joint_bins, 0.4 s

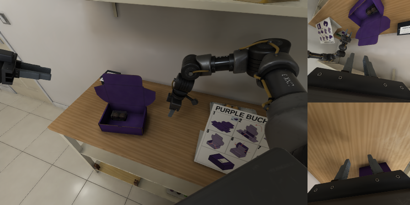R joints 92 48 -110 102 -60 -5 88, 534 -317 108, 15 13 -98, -81 58 -4, 53. L joints 95 40 -75 83 -58 36 66, 618 138 419, 8 -84 -53, 100 9 0, 28. Torso joints 842. Base. Head -24 46. Camera 123 -32 679, 64 -28 -72, -40 -91 0

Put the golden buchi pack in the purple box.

132 150 118 86 130 164 86 122 131 128 128 127 126 130 129 64 121 128 128 128 128 128
